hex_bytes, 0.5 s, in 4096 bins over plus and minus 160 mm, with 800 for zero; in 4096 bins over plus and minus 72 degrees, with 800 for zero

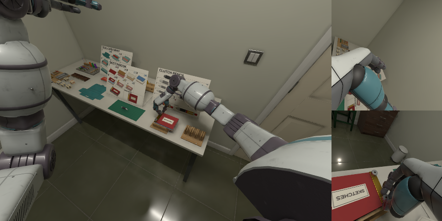R -31 670 638, 0 100 0, -97 0 -25, 7, tips 17 44 152, 34 72 154, 9 70 153. L -276 57 550, 59 30 75, 79 -4 -61, 119, tips 21 14 152, 30 -130 154, 6 -130 154. Base. Head -22 46. Camera 749, 0 72 69, 100 0 0

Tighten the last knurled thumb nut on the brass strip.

8057FC7F4809806819FFF7736B287482389383E80887683E800800800800800800000800800800800800800800800800800800800800800
